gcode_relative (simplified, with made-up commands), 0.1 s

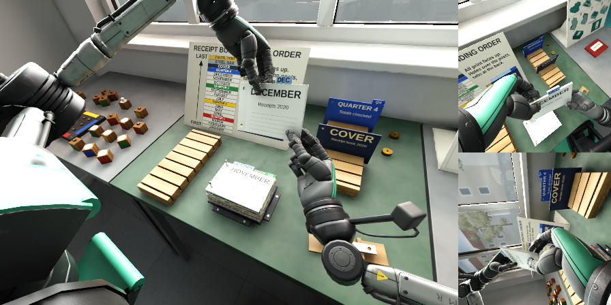R 457 169 968, 28 82 51, 88 -1 -47, 12, tips 15 34 124, 23 61 125, 7 61 125, -10 40 66, -21 39 59. L 493 265 1027, -40 -44 -80, -91 10 40, 0, tips 14 -39 124, 24 -53 125, 4 -52 125, -10 -43 56, -22 -42 51. Base. Head 38 36. Camera 152 54 1240, 52 50 -70, 60 -79 -12

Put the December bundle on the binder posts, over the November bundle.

T1 G91 G1 X0.2 Y0.4 Z1.1 A0.0 B0.0 C0.0 S5.0
